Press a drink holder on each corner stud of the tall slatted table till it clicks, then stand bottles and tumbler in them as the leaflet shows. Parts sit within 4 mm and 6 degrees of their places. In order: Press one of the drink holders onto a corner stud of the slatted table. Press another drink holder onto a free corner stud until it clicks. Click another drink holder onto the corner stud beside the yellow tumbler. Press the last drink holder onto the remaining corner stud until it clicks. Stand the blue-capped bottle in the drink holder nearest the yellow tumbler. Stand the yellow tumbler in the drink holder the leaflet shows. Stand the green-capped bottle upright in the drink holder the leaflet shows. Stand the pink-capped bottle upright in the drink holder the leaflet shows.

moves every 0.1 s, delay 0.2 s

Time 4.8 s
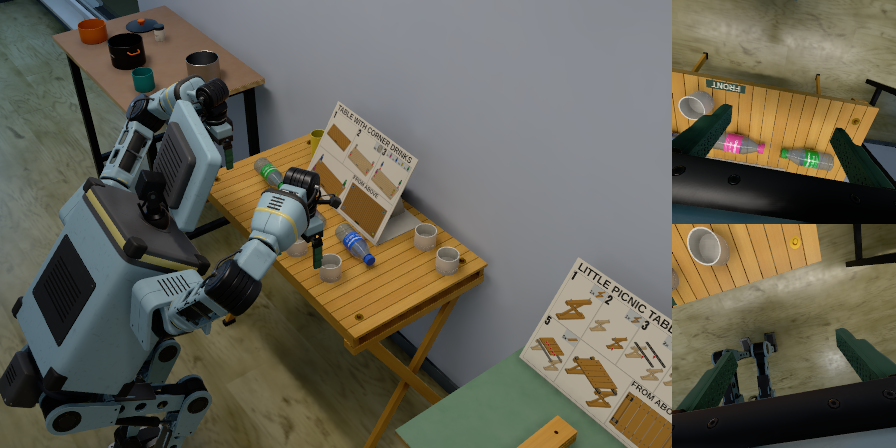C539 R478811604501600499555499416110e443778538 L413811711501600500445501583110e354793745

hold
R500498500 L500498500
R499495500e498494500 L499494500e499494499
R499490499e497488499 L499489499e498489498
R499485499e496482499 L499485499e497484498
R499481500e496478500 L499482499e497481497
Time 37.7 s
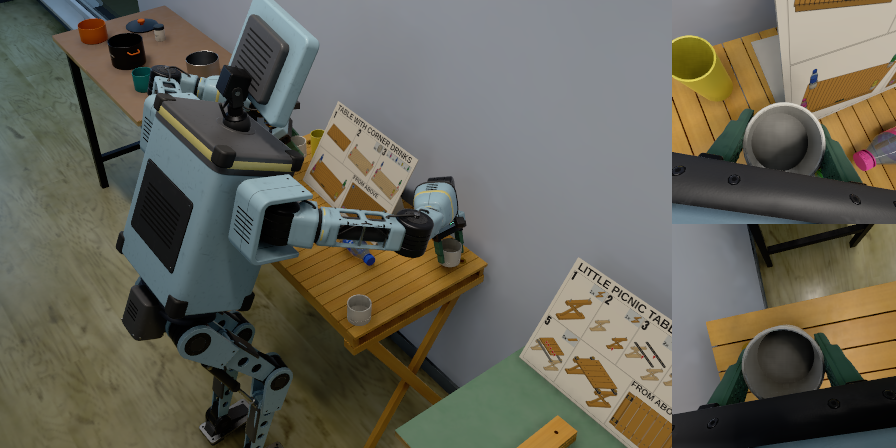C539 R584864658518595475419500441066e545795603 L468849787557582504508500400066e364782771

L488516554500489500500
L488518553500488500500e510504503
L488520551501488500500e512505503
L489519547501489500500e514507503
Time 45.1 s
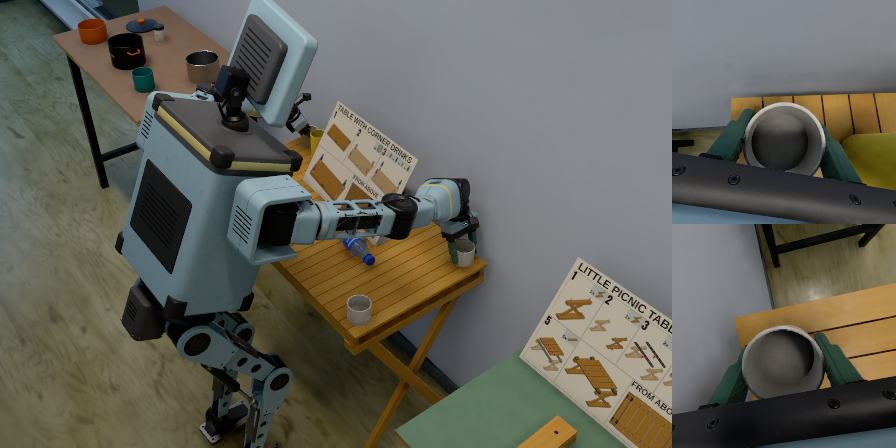C539 R595872665519594473419499441066e537799625 L478871834554581521536500407066e398798772

R501498501 L501501501
hold
L501500501
hold
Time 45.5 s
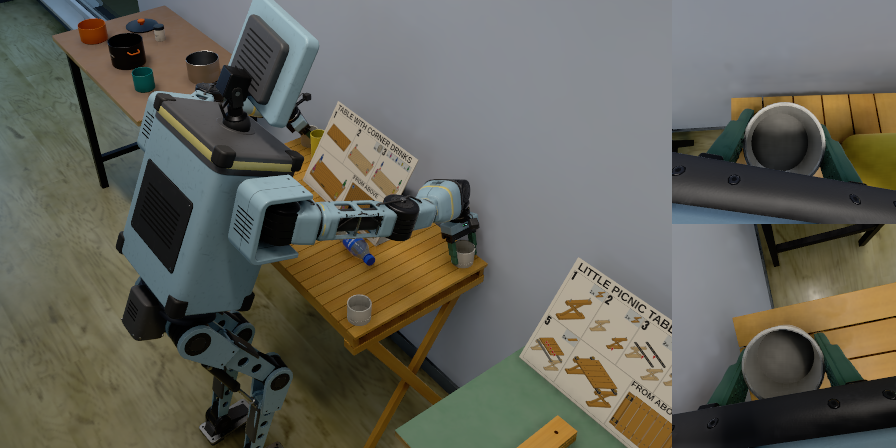C539 R595872665518595473419499441066e538798623 L478871834554581521536500407066e397798772

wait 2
R501499501500500500527 L500500501500500500527
hold
L500501501
L500501500
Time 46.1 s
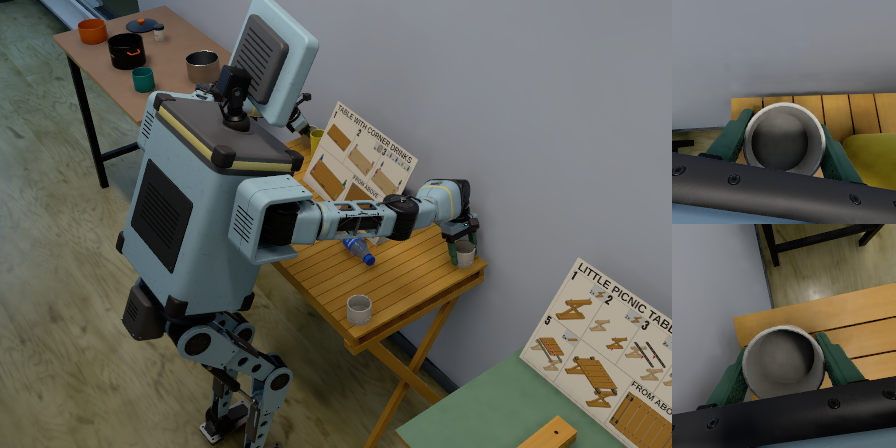C539 R596871665518595473419499441083e538798624 L478870834554581521536500407082e397798772

R499498501 L499499500
R496485505 L494492498
R492471508502500501480 L489485496
R481466509507501504500 L486479494499503502500
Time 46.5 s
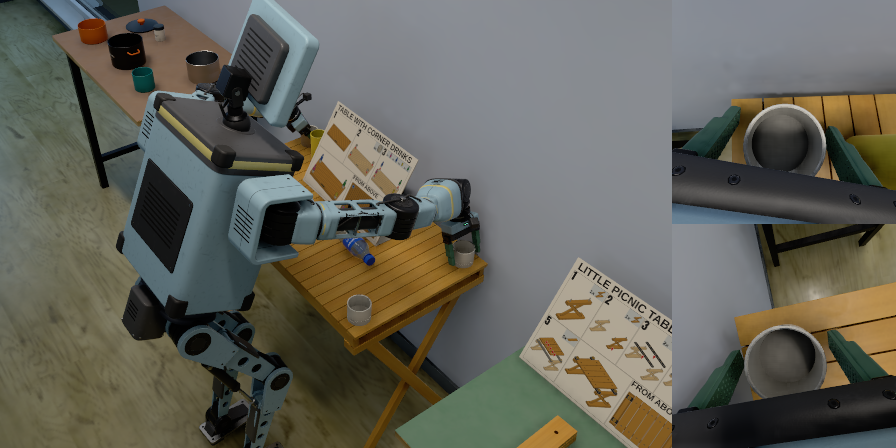C539 R595870666518595473419499441093e539797623 L478870834554581521536500407093e395797773

R469469508511502507500 L487476493499506504490
R459477505513502509500 L490474494499508505500
R450485502513502510500 L492473495499510505500
R444493501514502510500 L495471496499511506500
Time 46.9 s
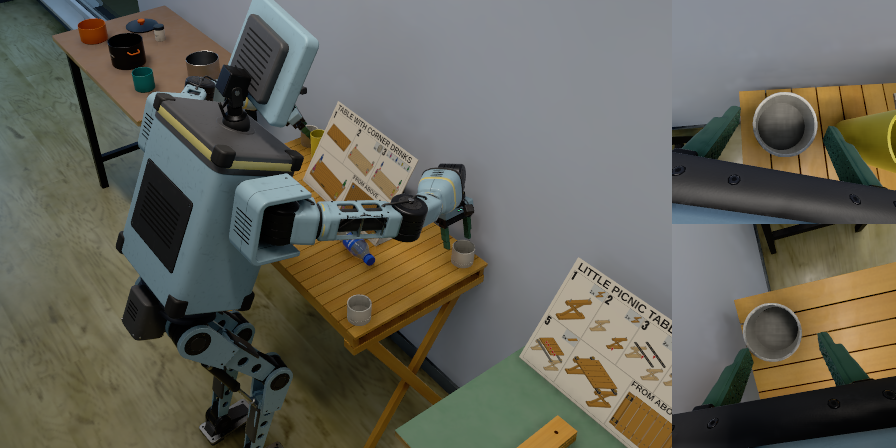C539 R585856670512598484418501442073e545792608 L473861831552583518531501405083e388790774

R442496501515503510500 L498470495499511507500
R442499501515503511500 L502474490499511507500
R443500502514502511500 L506478483499511507500
R443500502514502511500 L509486476499511507500
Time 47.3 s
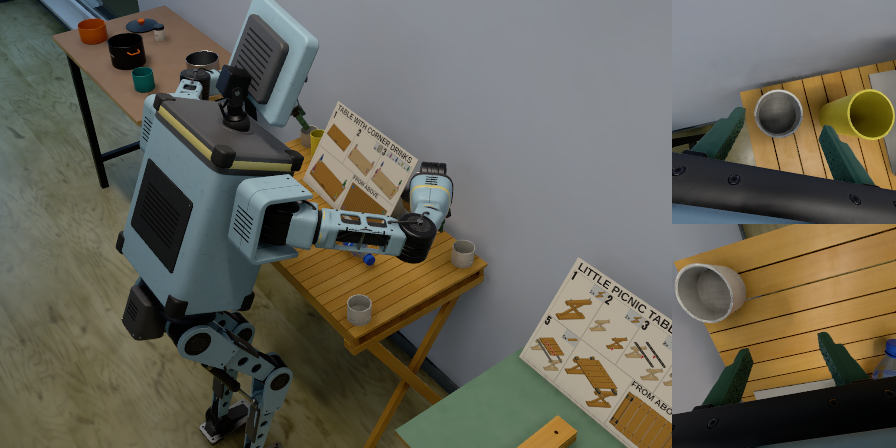C539 R562853670499600505416502445073e546795591 L471848829546588509516502401083e388785775

R442500502515502511500 L511493473499511506500
R443500502515502510500 L511498472500511506500
R445499502514503510500 L511499472500511506500
R451499501512502509500 L509501475499510506500e510495500
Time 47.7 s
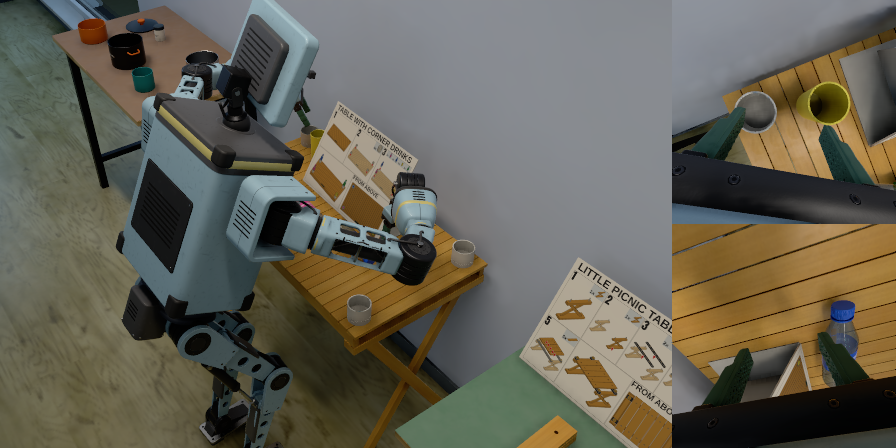C539 R537853671485595527415501448073e543801579 L475843819538592501499501400083e391782776

R461499501510501507500 L508501479499508505500
R476499501507501505500 L505500487499505503500
hold
hold
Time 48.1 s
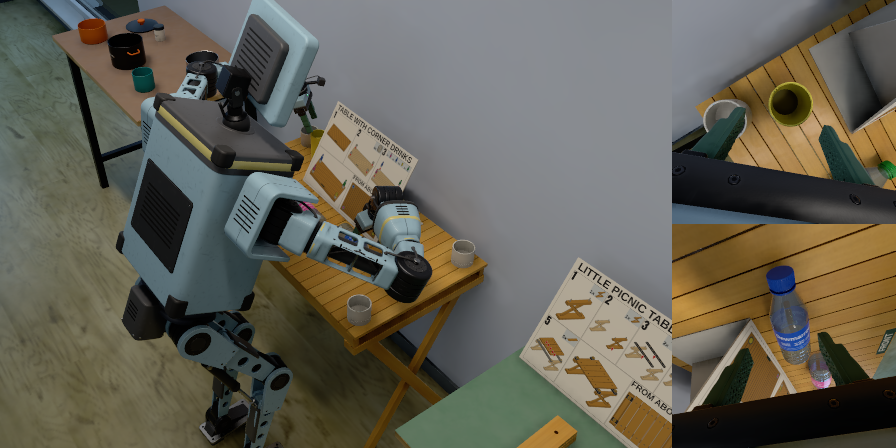C539 R518852672476587542413500450073e540805572 L479843809531595496485500401083e394781776

hold
hold
hold
R498515508500501500500 L506515501
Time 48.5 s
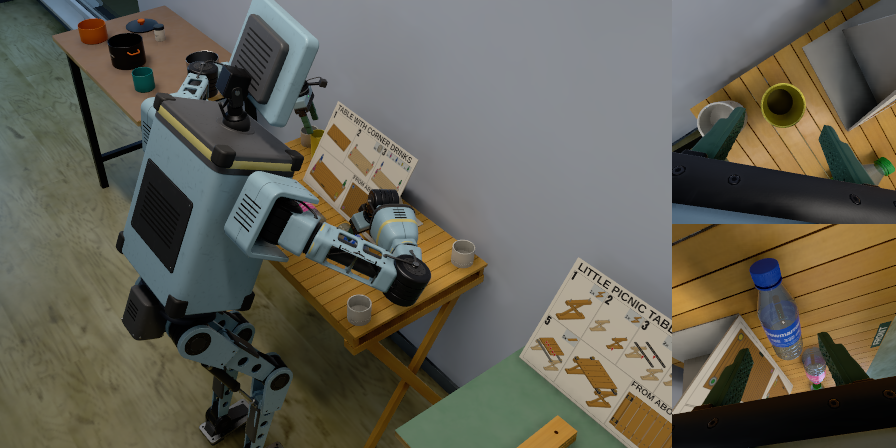C539 R517852672475586544413500450073e540805572 L479843808530595495484500401083e394781776

R495530517 L512530502
R493536519500501500500e496518520 L513537501
R493532517 L512534500
R492528514 L509529498
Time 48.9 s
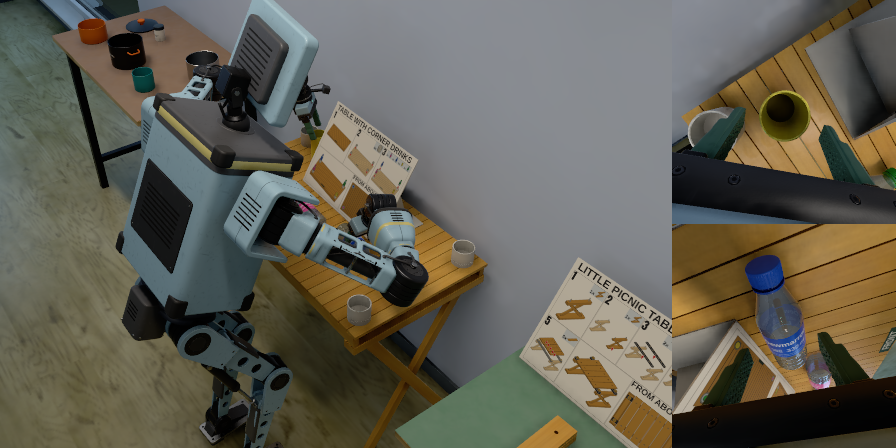C539 R516862678475586544413500451073e539811577 L483853809530595495484499401083e400786775

R493522511 L507523498
R496513506 L504514500
hold
hold
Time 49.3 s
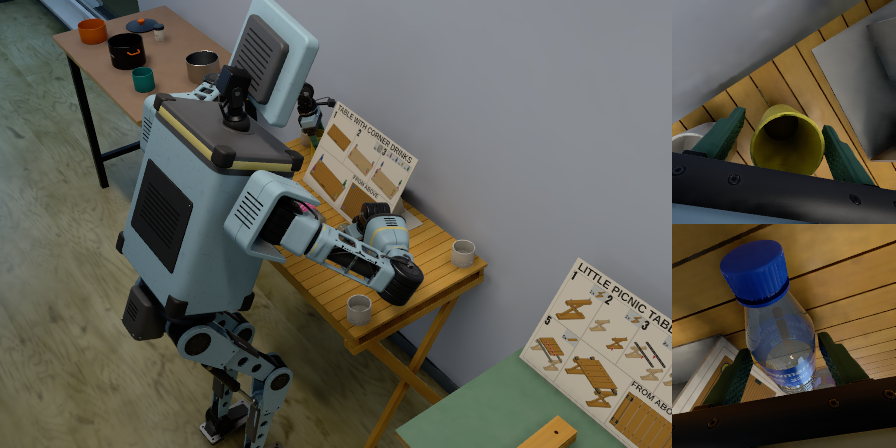C539 R513872682476586544413500452073e537816583 L486863808530595495484499401083e405791773

R500499500500500500460 L500500499500500500460
R500500500500500500460 L500500500500500500460
R500500501500500500460 L500500500500500500460
R500500500500500500460
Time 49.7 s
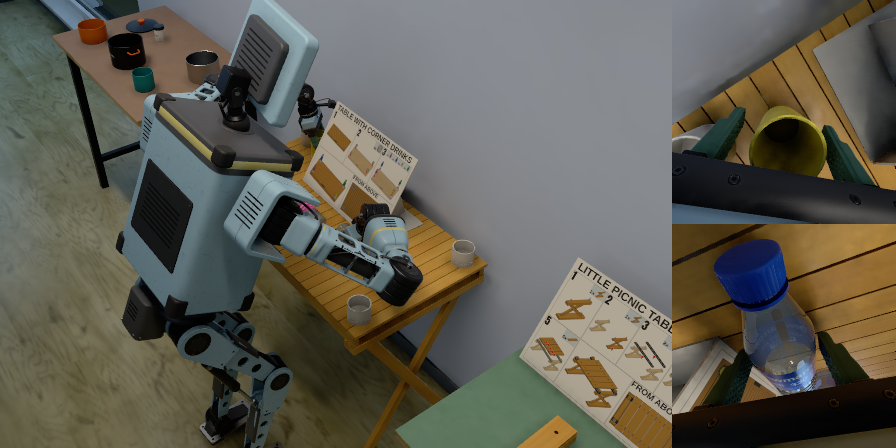C539 R513872682476586544412500452056e537816583 L486863808530595495484500401083e405791773

R500500500500500500490
R500500500500500500490
R500500500500500500490 L500500500500500500460
L500500500500500500460
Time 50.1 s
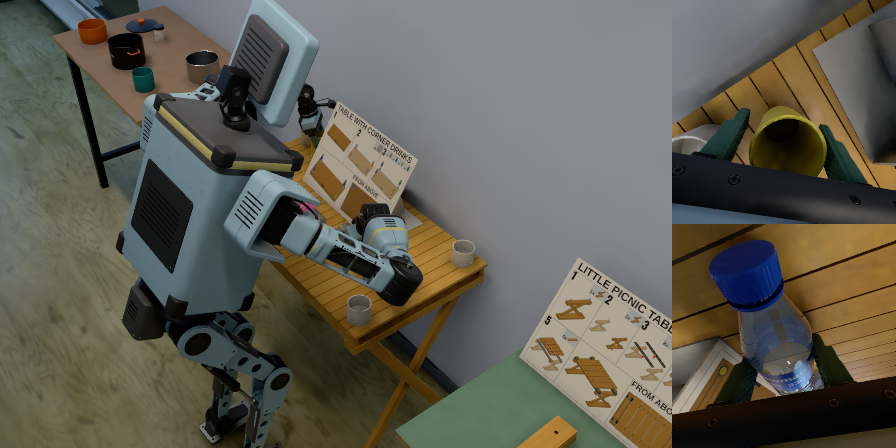C539 R513872682476586544412500452056e537816583 L486863808530595495484500401059e405791773

R500498500 L499498500500500500490
R501491499 L497486497500501500490
R503481498499499499500 L493472493500502500490
R508475492498497496500 L485464484500503500500
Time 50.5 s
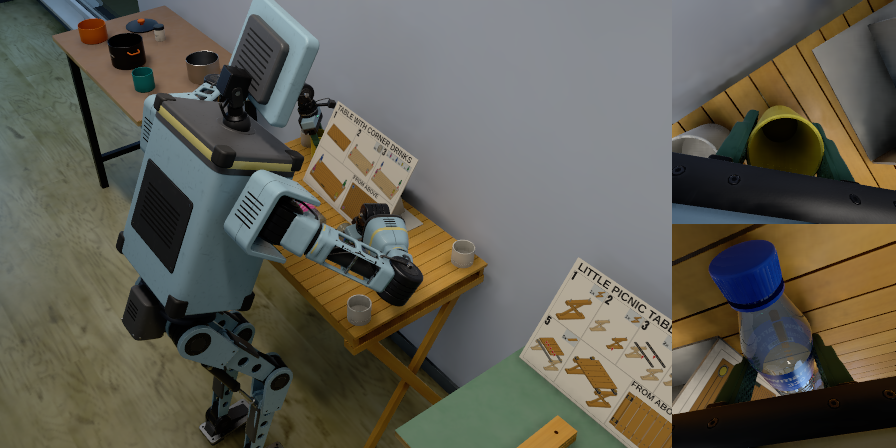C539 R513871682476587544412500452056e537816582 L485861808530595495484500401056e404790774

R512474485497495494500 L477464475500505500500
R515474481496494493500 L473466470500506500500
R517474480496494493500 L474468467499506500500e461482500
R518475479496494493500 L479471463499506500500
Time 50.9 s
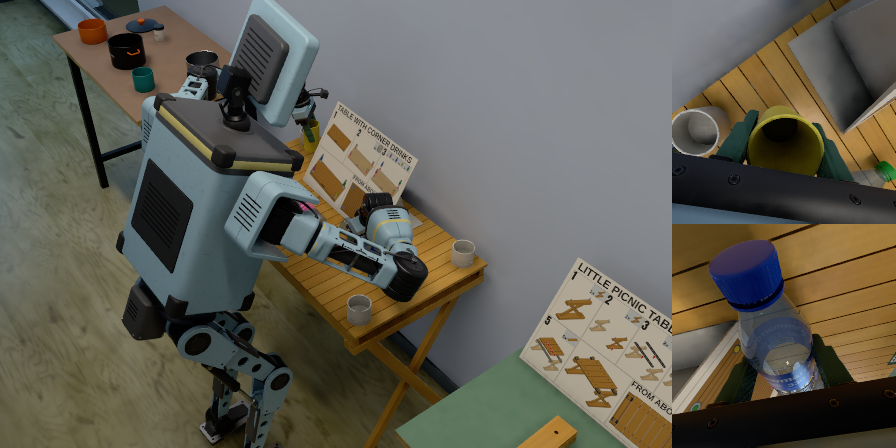C539 R519858676481591538417505445056e540808580 L475844797530595494477501403056e389782776

R518475479496494492500 L486474458499506500500
R518476479496493492500 L496479453499506501500
R518475479496493493500 L506483451499506501500
R519476479496494493500 L514489450499507500500
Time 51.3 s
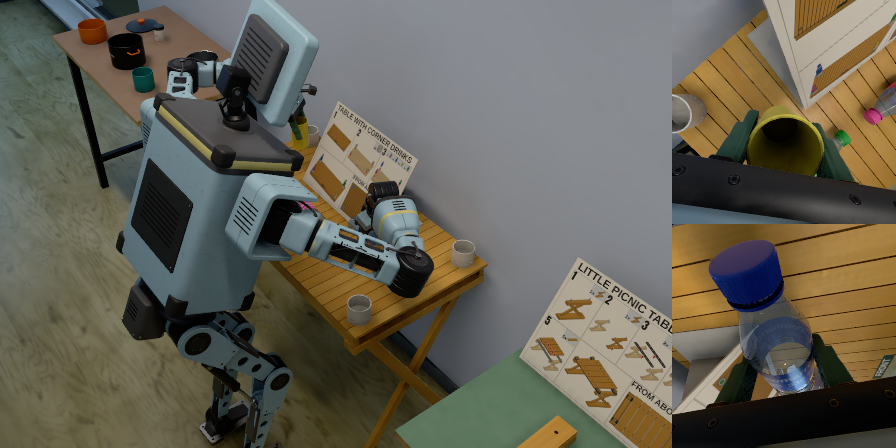C539 R526848666488595531423511437056e542800574 L471834778529595491468500405056e378777775

R518476479496494492500 L518493450500507500500
R518476479496494492500 L521496452500506500500e528497502
R518475478496494493500 L525497453499506500500e532497502
R519475478496494493500e500481486 L526498454499506500500e536499500
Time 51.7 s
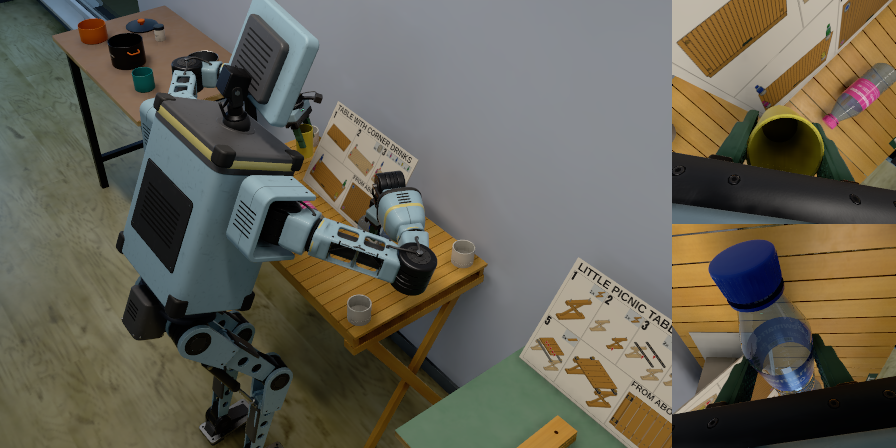C539 R534838657497597524431515429056e543792568 L479831757528595488460500409056e386776776

R519476479496493492500e499481486 L526500454500506500500e539501498
R519475479496493492500 L527499455500506500500e540500496
R518476479496494493500 L527500455500506500500e543502493
R519475479496494492500 L527500455500505499500e542501491
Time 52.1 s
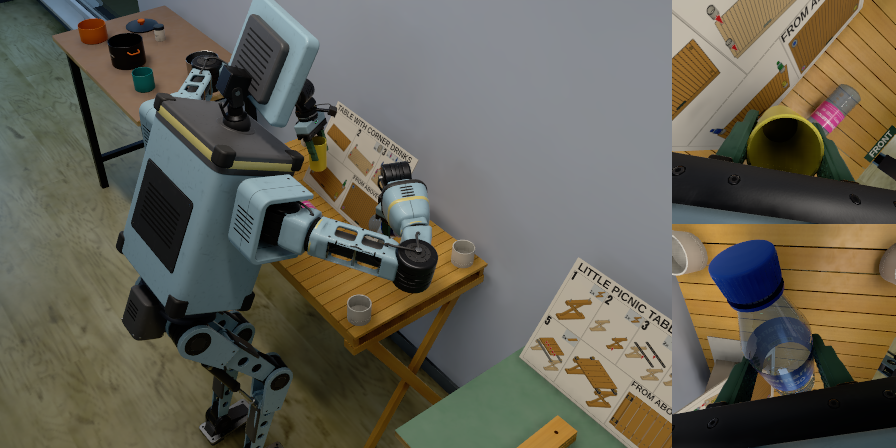C539 R541829649505598519439518422056e543785562 L489831739527595485452500412056e403776775

R519476479496494492500 L526500455500505499500e543500488
R517478481496494493500 L526499455500506500500e544500485
R515480482497495494500 L527500455500506500500e545501481
R513482485498496495500 L527500456499506500500e542501479
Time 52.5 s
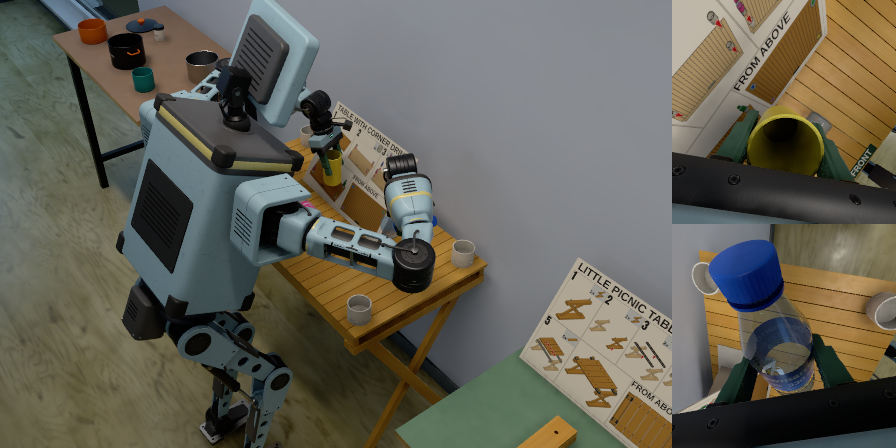C539 R549818639515598514450519416056e541780557 L503831717525595483444500417056e422776770

R511485488498497496500 L525500457499506500500
R506491494498498497500 L521499463500505499500
L516500472500503499500
R499499500 L509500485
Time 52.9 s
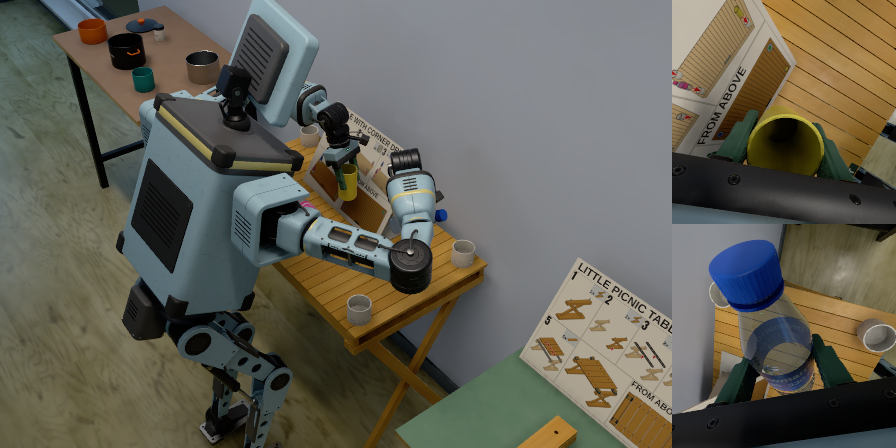C539 R553813634520597512454520413056e540777554 L512831702524595481438500421056e439777760

L503500495500501500500
L500499500
hold
hold
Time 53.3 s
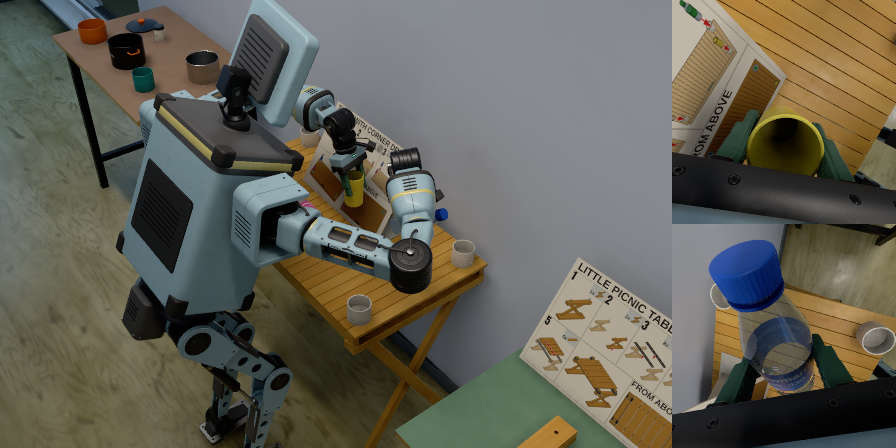C539 R553813634520597512454520413056e540777554 L514831698524595480437500423056e443777758

hold
B499500497
B497498487
B495496472
B492495457
B489494446
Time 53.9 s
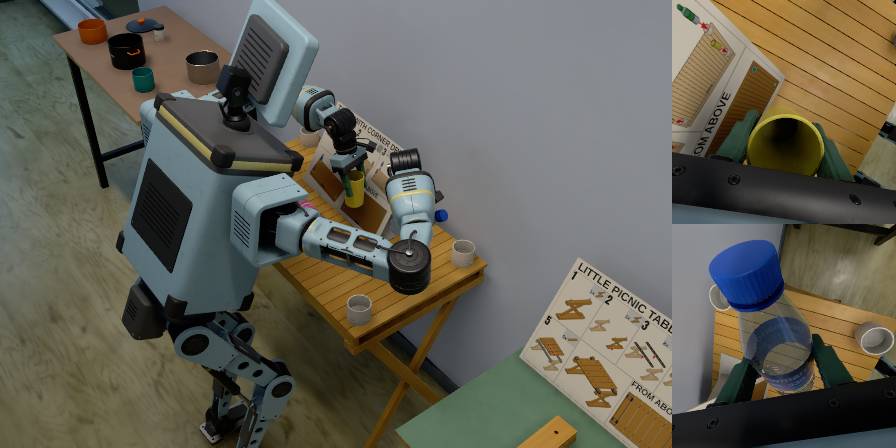C539 R553813631520597511452519414056e536777548 L516831695523595480435500424056e447777755

B487492437
B486491431
B485491427
B485492428
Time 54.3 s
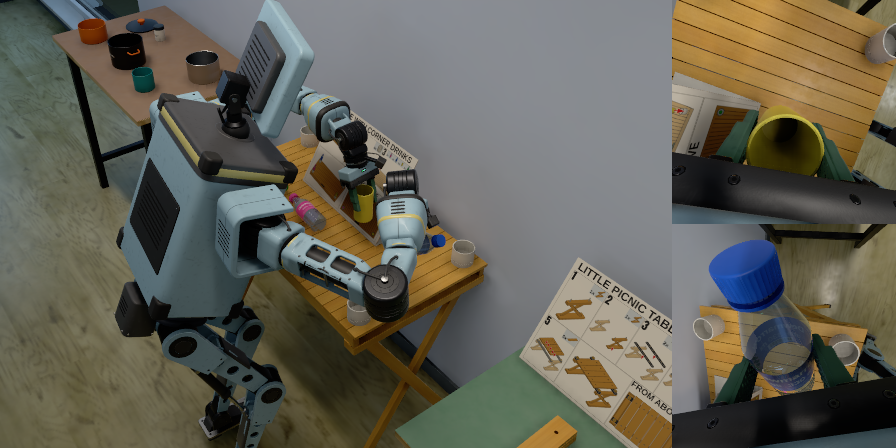C539 R547813597522597507436520426056e515777521 L523831667518595476421500439056e466777742

B486492432
B488493438
B490494447
B492495459
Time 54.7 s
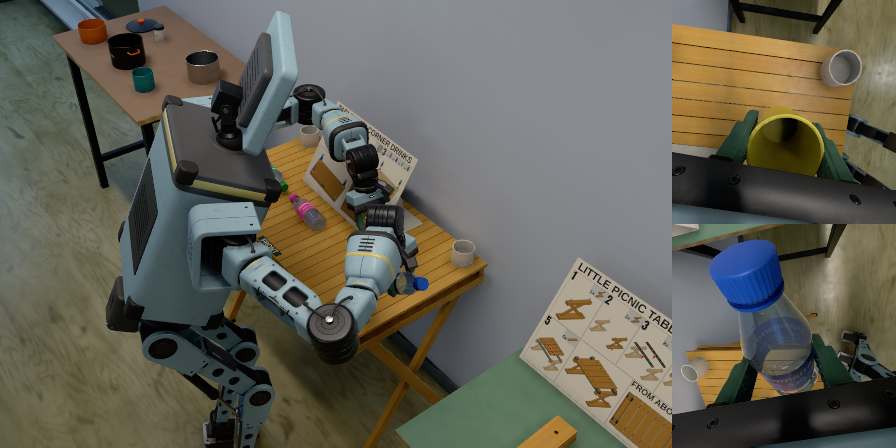C539 R533813564523597502422520440056e487777497 L525831638513595473410500456056e485777723

B495497473
B498499488
hold
hold
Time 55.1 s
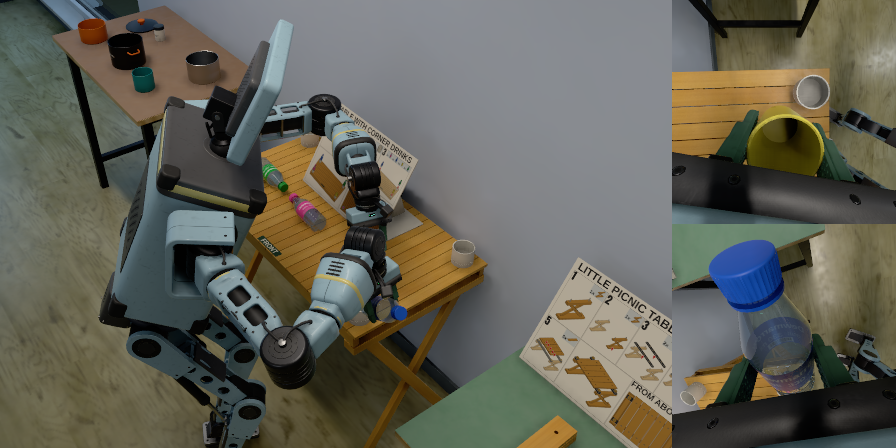C539 R526813551523597500417520447056e474777488 L523831625511595472407500464056e491777714

hold
hold
L488507498
L478514496
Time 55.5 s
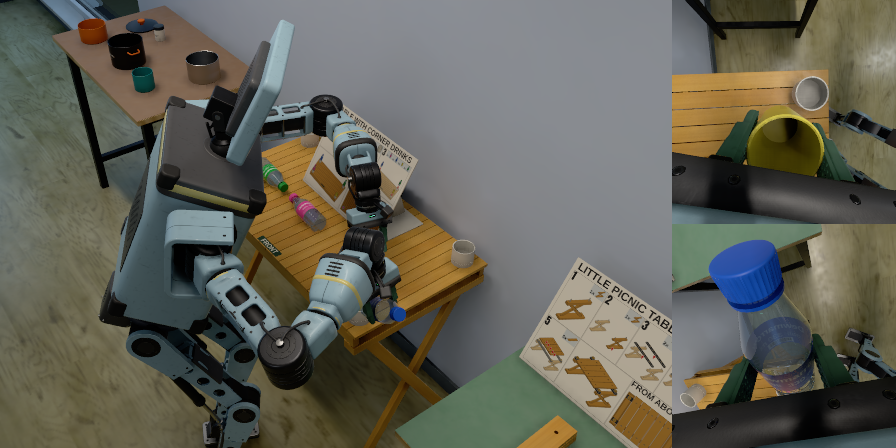C539 R526813552523597500417520447056e474777488 L524831626511595471407500464056e491777714

L474516495
L477514496
L486509498
hold
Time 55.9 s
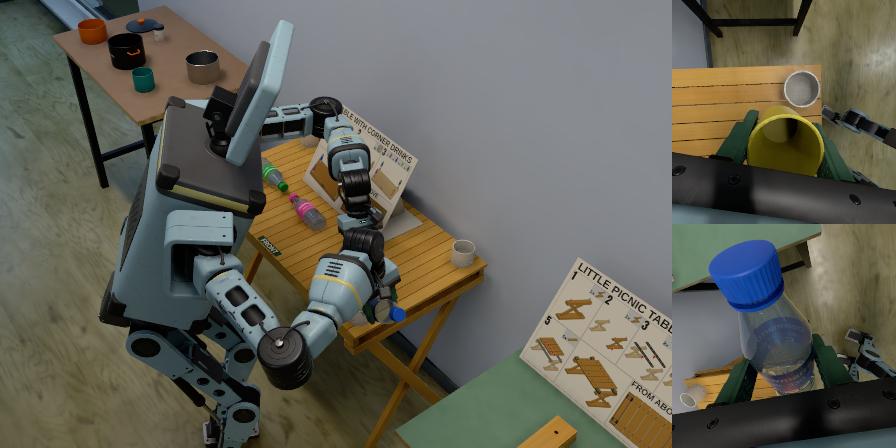C539 R526813552523597500417520447056e474777488 L515836624511595471407500464056e491780715

L499500500
hold
L500501497
L504504483
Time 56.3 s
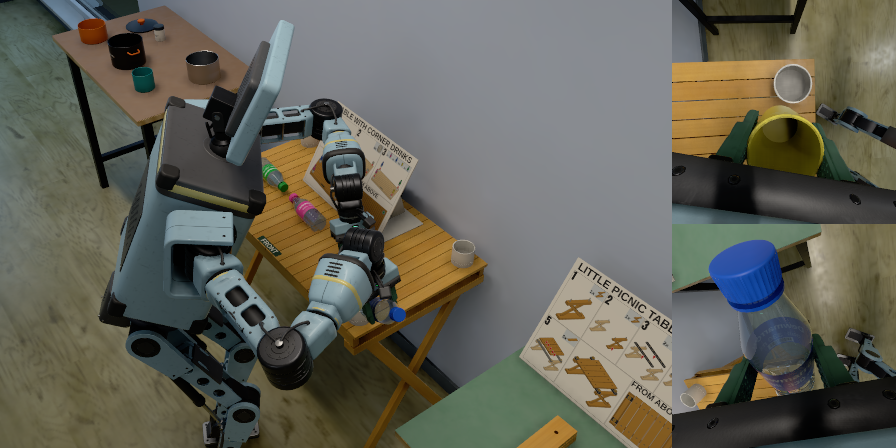C539 R526813552523597500417520447056e474777488 L513838624511595471407500464056e491781715

L507508469
L507512465
L505515470
L504516481500500500500
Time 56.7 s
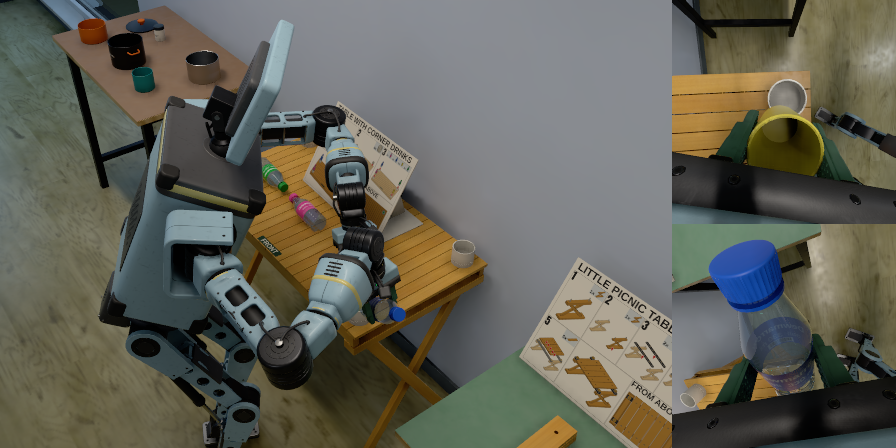C539 R526813552523597500417520447056e474777488 L515841613510595472407499464056e494783704

L502517490
L501516496
L500516499e500504497
L500518500e499506499
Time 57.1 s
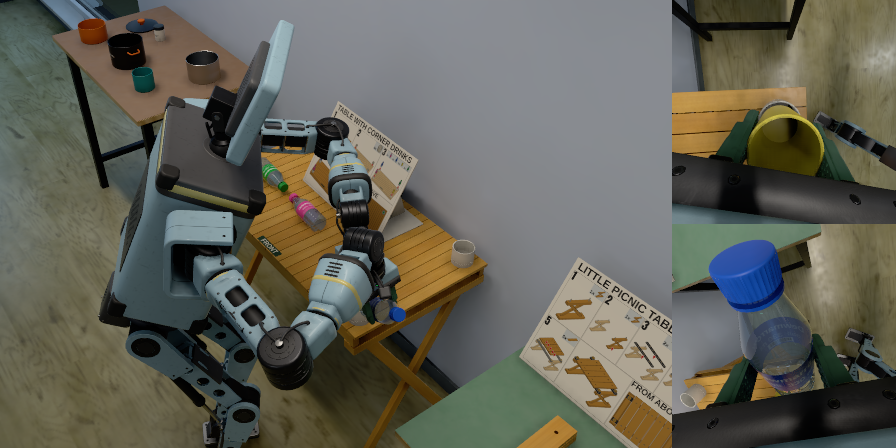C539 R526813552523597500417520447056e474777488 L516848607510595472407499464056e495788698

L499520500
L499521500
L500518501
L500511501
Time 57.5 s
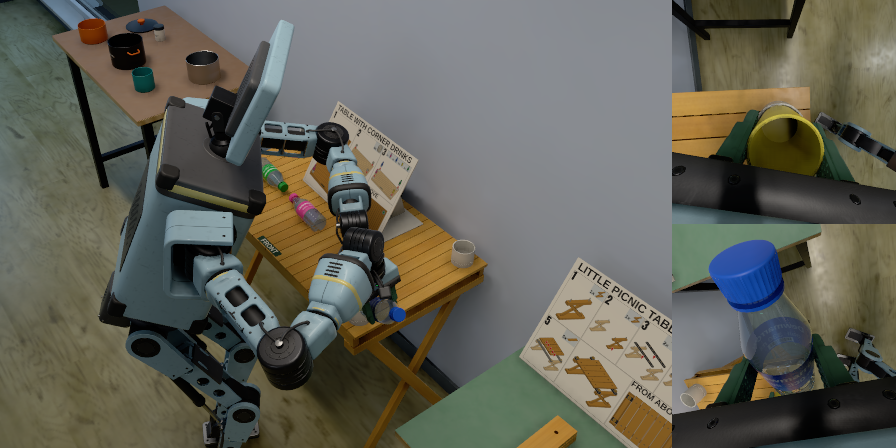C539 R526813552523597500417520447056e474777488 L516857607510595472407499464056e494792697

hold
hold
hold
L500500500500500500527
hold
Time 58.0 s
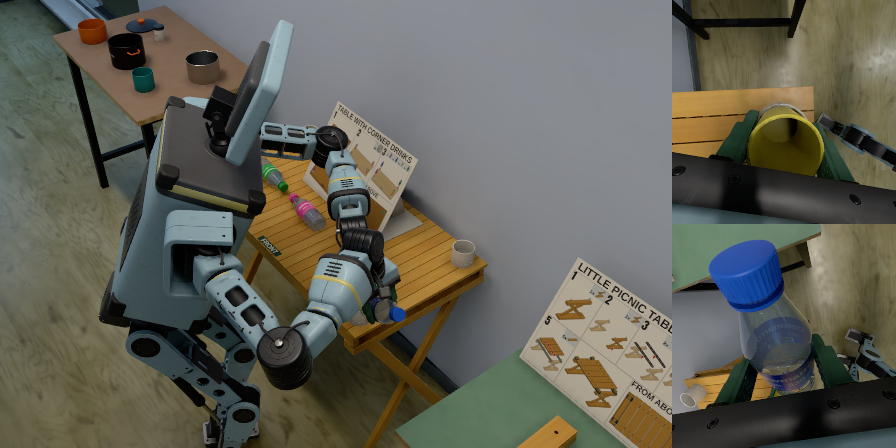C539 R526813552523597500417520447056e474777488 L516859607510595472407500464056e494793697

hold
hold
L499497501
L498485505
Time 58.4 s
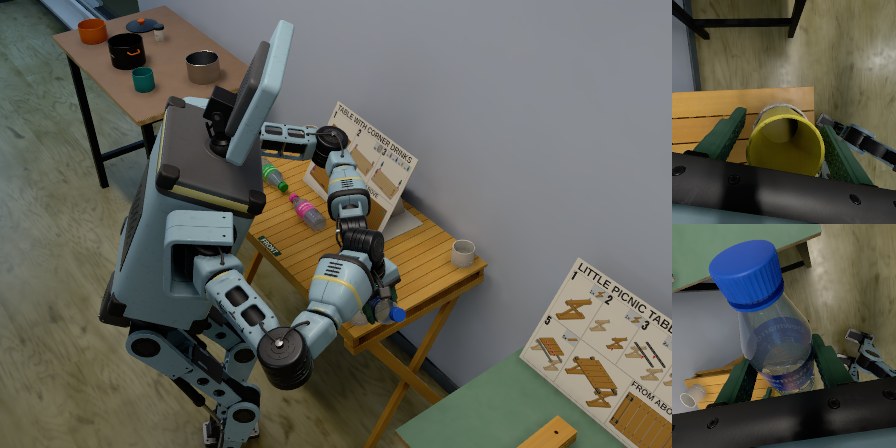C539 R526813552523597500417520447056e474777488 L516860607511595472407500464083e494793697

L495472512499499502500
L488473526497496505500
L481481539495492509500
L478490546494491511500
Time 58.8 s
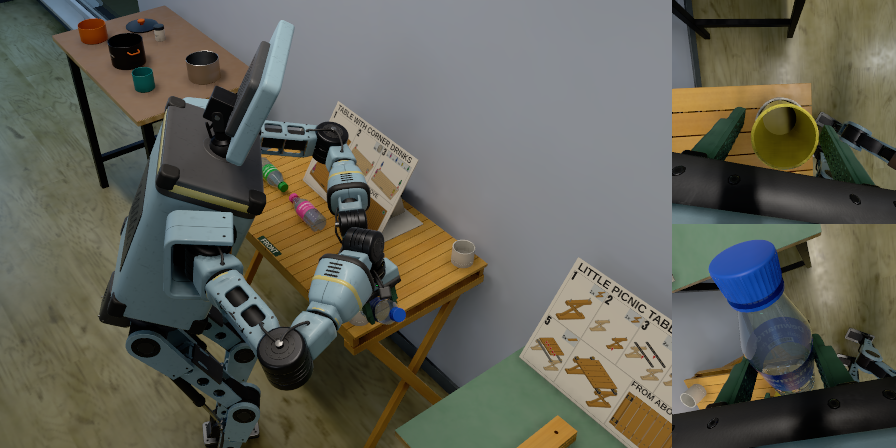C539 R526813552523597500417520447056e474777488 L514851613508595470408496462083e493789705

L477495548494490511500e475501554
L476499548496489511500e472500551
L476501549498488510500e469499547
L477503550501487510500
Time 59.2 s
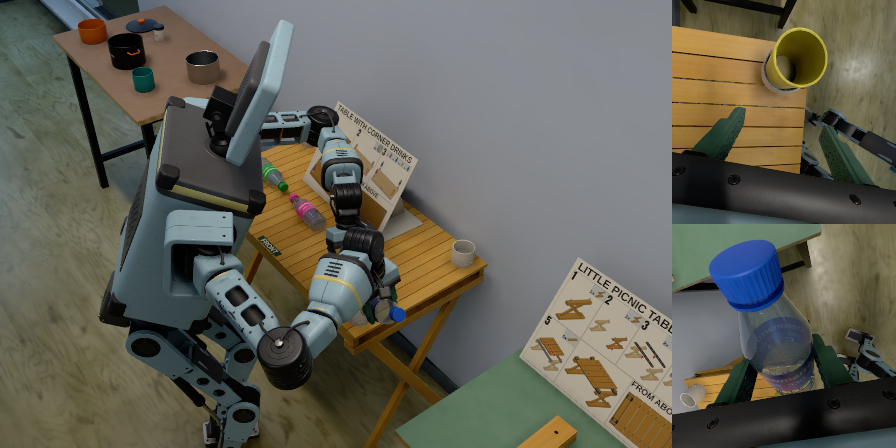C539 R526813552523597500417520447056e474777488 L505848631500593463415481451083e483789727

L477504550503488510500
L477504550506489509500
L477504551509490508500
L477504551512492508500e473488524
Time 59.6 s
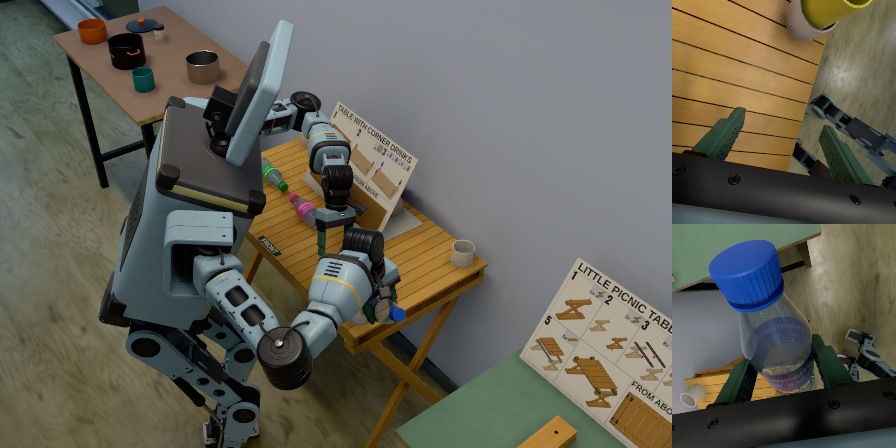C539 R526813552523597500417520447056e474777488 L495849653494593464429471436083e468788745

L477504552513495508500e475487520
L478504553514497507500
L477504553515499507500
L477503553515501507500
